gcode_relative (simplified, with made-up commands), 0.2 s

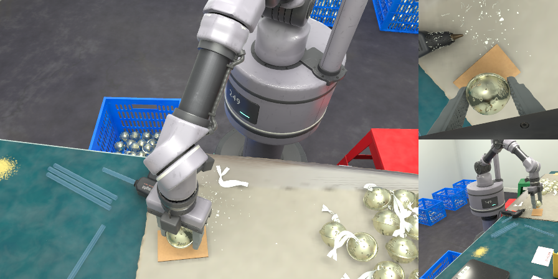R 548 260 57, 8 5 -100, -51 86 0, 61. Camera 646 492 744, -35 -47 -81, -80 60 0

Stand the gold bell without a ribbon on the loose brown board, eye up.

G91 G1 X3.6 Y-1.1 Z-17.5 A-0.1 B-0.1 C-0.3 S56.0
